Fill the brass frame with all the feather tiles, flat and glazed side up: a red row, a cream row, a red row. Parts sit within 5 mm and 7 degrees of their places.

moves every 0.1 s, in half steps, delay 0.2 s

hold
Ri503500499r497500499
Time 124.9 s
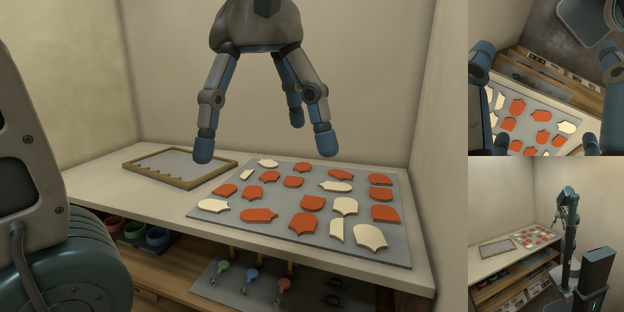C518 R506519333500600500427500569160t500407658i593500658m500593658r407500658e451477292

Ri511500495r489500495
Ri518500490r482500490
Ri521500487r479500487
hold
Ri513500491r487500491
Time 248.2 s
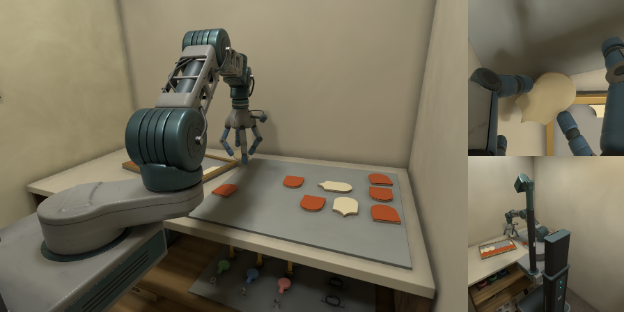C518 R494577488496600500400496498051t500465656i598500656m500535656r401500655e481491420

R374498518500548508500
R374500518501548506500
R377500517501548506500e451496509
R387504515501544506500
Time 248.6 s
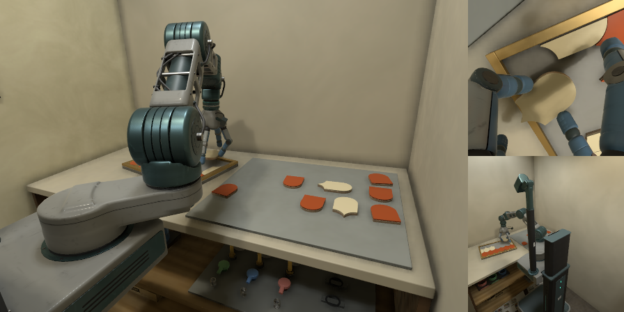C518 R467577492492600503406492534051t500465656i598500656m500535656r403500656e470487422

R406508514503538505500
R433514511502526502500
R458516506502516502500
R481510502502508502500
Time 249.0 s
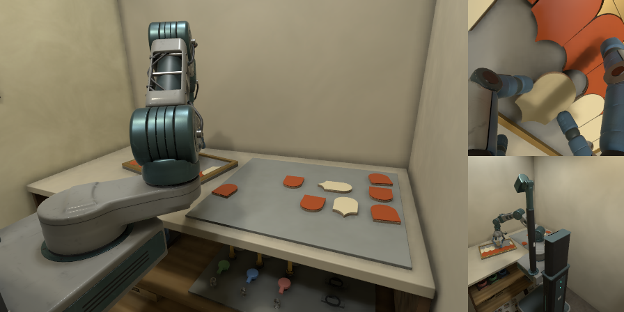C518 R446579495491599506420489558051t500465656i598500656m500535656r403500656e461487425

hold
hold
hold
hold
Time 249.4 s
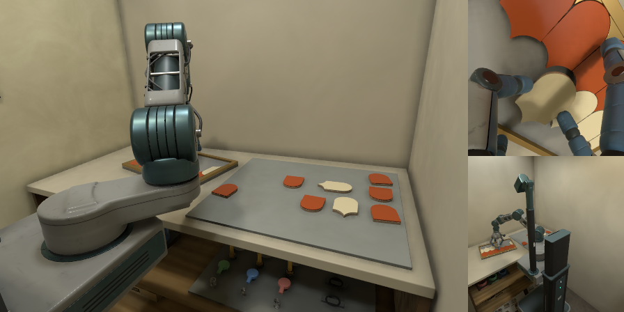C518 R444580495490599507422488561051t500465656i598500656m500535656r403500656e460487425

hold
R502504502
R504508503
R504512503
R502514500
R500514500
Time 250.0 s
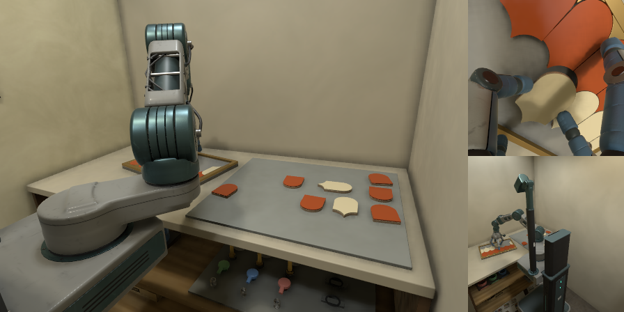C518 R444581496490599507422488561051t500465656i598500656m500535656r403500656e460488426

R498508498
R493504493
R486502487
R488502489
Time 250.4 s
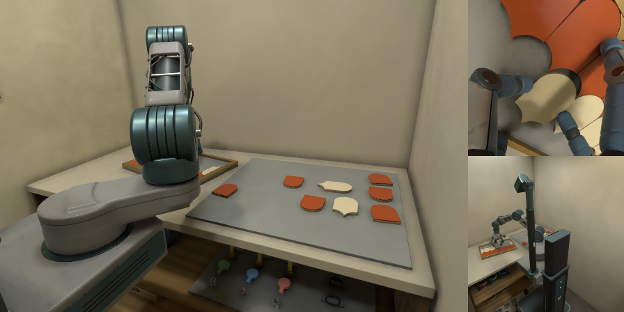C518 R444583495490599507422488561051t500465656i597500656m500535656r403500655e460488426

R495502495500500500500
hold
hold
Rt500504499m500492498
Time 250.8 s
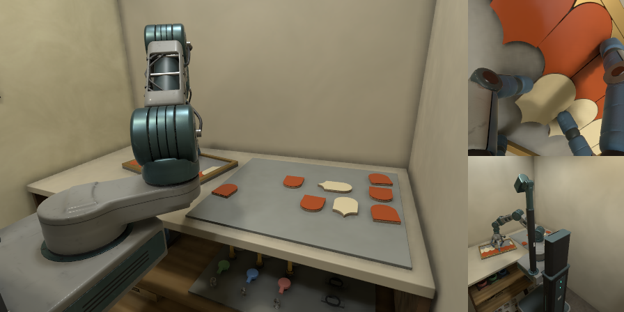C518 R443584494490599507422488561051t500465656i597500656m500535656r403500655e460488425

Rt500501500m500497500
Rt500499500m500501500
Rt500497500m500503500
Rt500496500m500503500
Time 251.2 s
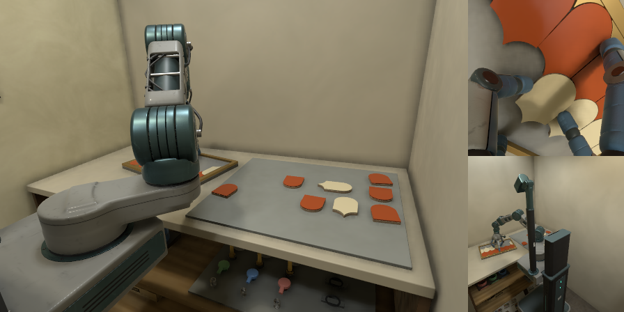C518 R443584494490599507422488561053t500464657i597500656m500536657r403500655e460488425

Rt500497500
Rt500498500i506500497m500503500r495500498
Rt500498500m500502500
Ri507500496
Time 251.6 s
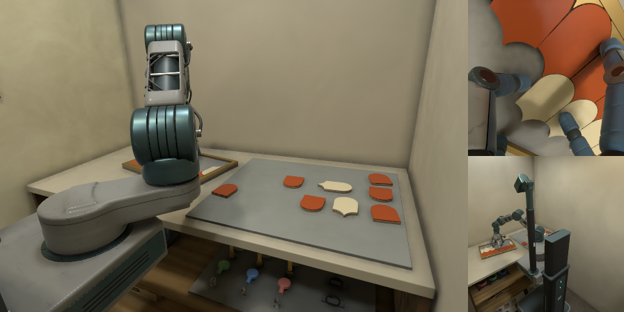C518 R443584494490599507422488561058t500461656i598500656m500539657r402500655e460487425

R500498500i503500498
R500494500t500498501i501500500
R500482500i503500499r496500497
R502472498i511500493m500501501r487500492
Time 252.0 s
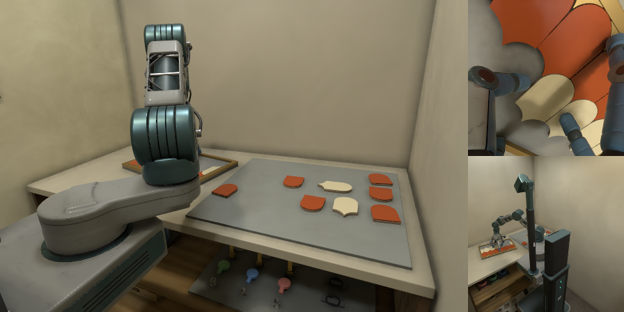C518 R443583494490599507422488561061t500459656i604500653m500540657r398500653e459487425

R511470494500504500500t500499500i513500491m500502500r486500491
R527474487498508500500i512500491r488500492
R554482474498516500500t500499500i511500491m500502500r491500493
R579490460498524498500i508500493r493500495
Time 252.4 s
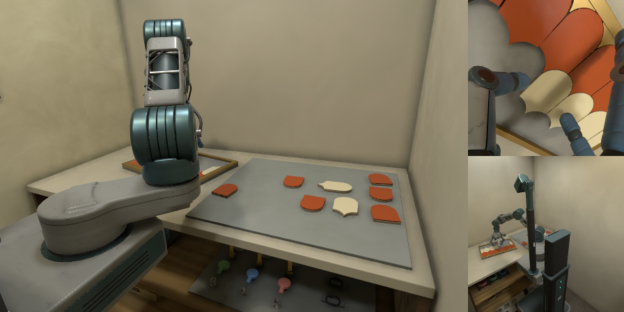C518 R447577492491599507424488564064t500458657i616500644m500542657r385500645e461484422

R599494450498530498500i506500495r495500496
R611498444498532498500r496500497
R617500441496534497500r497500497e547492446
R618500440496534499500
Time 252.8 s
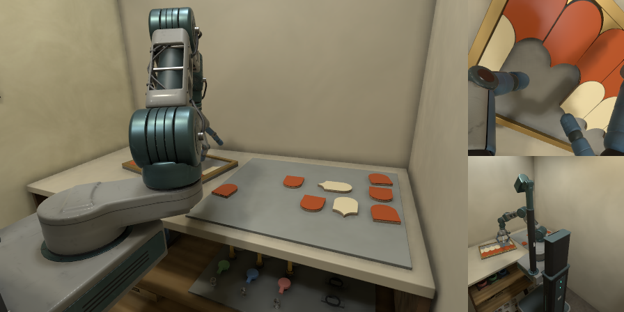C518 R465576482494599508438490578065t500458657i623500639m500542657r379500640e469480412

R618500440496534499500
R617500441496534497500
R617500441496534497500
R617500441496534497500
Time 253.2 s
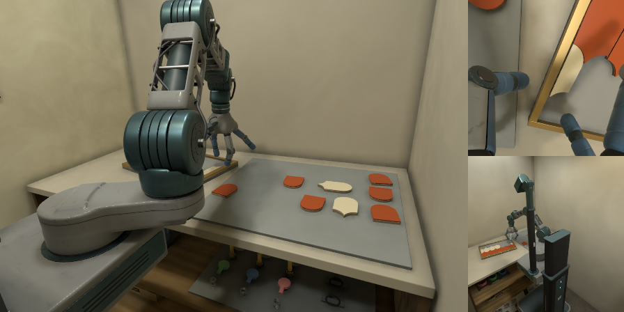C518 R491576470496600507460492591065t500458657i624500638m500542657r376500638e479479402

R617500441496534499500
R617500441496536499500
R617500441496536499500
R617500441496534497500e545516476
